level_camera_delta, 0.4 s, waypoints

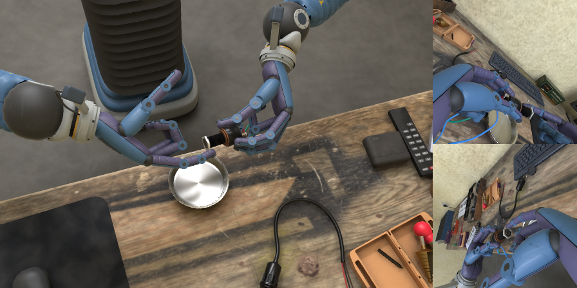R -3 600 360, 87 1 50, 41 55 -72, 85, tips 15 -27 139, 15 111 142, 6 34 81, -9 31 70. L 65 634 356, -78 11 -62, -63 -20 75, 28, tips 15 -24 145, 24 -65 143, 7 -69 143, -9 -36 57. Camera 1658, 5 89 46, 100 -6 0

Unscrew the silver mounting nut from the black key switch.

R504487505496504507499t500500500i500497501m500500500r500500500 L500500500500500500485t504468497i498517494m499522490r500500500
